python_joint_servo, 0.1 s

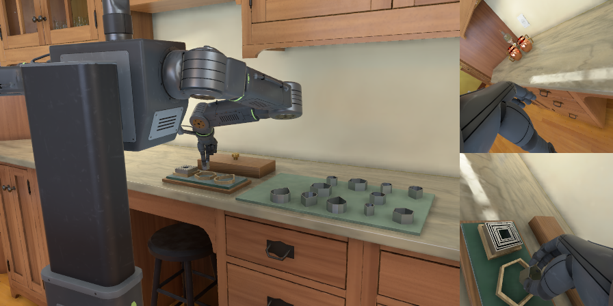R joints 75 23 -99 109 35 -69 77, 472 31 79, 0 0 -100, 93 37 0, 19, tips 12 23 104, 20 54 105, 5 56 105, -8 36 47, -18 35 42. L joints 90 130 -93 132 58 -64 55, 268 541 200, 0 0 -100, -71 -70 0, 81, tips 13 10 103, 18 -89 104, 3 -90 105, -11 -90 102, -24 -88 86. Torso joints 842. Base. Camera -660 -617 403, 88 42 -22, 43 -90 -3
right.servo_j([1.301, 0.402, -1.722, 1.908, 0.613, -1.208, 1.336])
right.gripper.move(0.019)
right.move_thumb(0.012, 0.023, 0.104)
right.move_index(0.020, 0.054, 0.105)
right.move_middle(0.005, 0.056, 0.105)
right.move_ring(-0.008, 0.036, 0.047)
right.move_little(-0.018, 0.035, 0.042)
left.servo_j([1.577, 2.264, -1.628, 2.308, 1.020, -1.115, 0.957])
left.gripper.move(0.081)
left.move_thumb(0.013, 0.010, 0.103)
left.move_index(0.018, -0.089, 0.104)
left.move_middle(0.003, -0.090, 0.105)
left.move_ring(-0.011, -0.090, 0.102)
left.move_little(-0.024, -0.088, 0.086)
torso.move(0.842)
base.move(0.000, 0.000, 0.000)

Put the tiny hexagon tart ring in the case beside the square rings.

right.servo_j([1.292, 0.407, -1.742, 1.900, 0.587, -1.164, 1.299])
right.gripper.move(0.004)
right.move_thumb(0.012, 0.038, 0.100)
right.move_index(0.019, 0.048, 0.103)
right.move_middle(0.005, 0.047, 0.102)
right.move_ring(-0.008, 0.037, 0.046)
